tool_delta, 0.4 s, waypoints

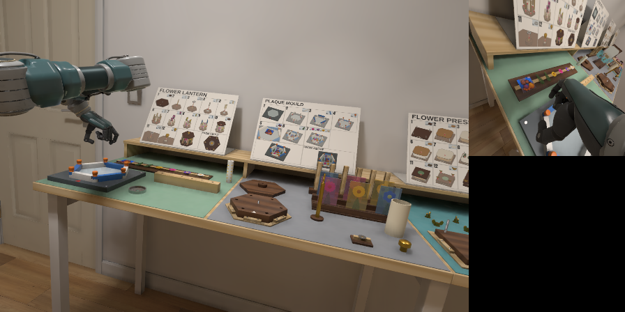R -509 233 1081, -3 99 13, 95 -1 30, 34, tips 16 13 110, 15 80 111, 6 44 74, -10 40 66, -22 39 60. Base. Camera 334, 2 20 98, 99 -10 0

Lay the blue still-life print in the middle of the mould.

R551577518492507555501t500500500i500499500m500500500r500500500l500500500 B500500500
